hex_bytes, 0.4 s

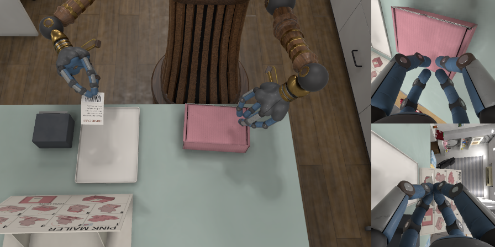R -288 1038 563, 55 19 -81, -59 -60 -54, 3, tips 0 -11 178, 10 0 179, 0 12 179, -10 0 179. L 243 1051 482, -53 85 -7, 51 38 77, 20, tips 0 20 179, 19 0 179, 0 -19 179, -20 0 179. Base. Camera 2040, 3 92 40, 100 -4 0

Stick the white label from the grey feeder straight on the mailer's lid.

ACB576AFC7F97C9813FFF800800800800800800800800800800800800800800800800800800E56800800800800800800800800800800800800800800800
